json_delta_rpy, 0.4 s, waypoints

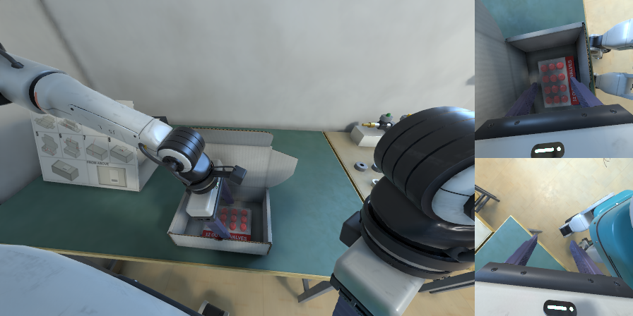R 241 -138 139, -10 -23 -97, -78 62 -7, 86. L 346 131 42, 13 -22 -97, -97 -24 -7, 86. Base. Head 20 42. Camera 149 29 461, 70 25 -67, 34 -94 0

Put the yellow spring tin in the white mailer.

{"right": {"rotation": {"roll": 0.1, "pitch": 0.0, "yaw": 0.0}}, "left": {"position": {"x": -32.7, "y": -9.9, "z": 100.4}, "rotation": {"roll": -0.9, "pitch": 2.9, "yaw": 0.1}}, "base": {"forward": -0.2, "left": 0.0, "turn_left": 0.0}}
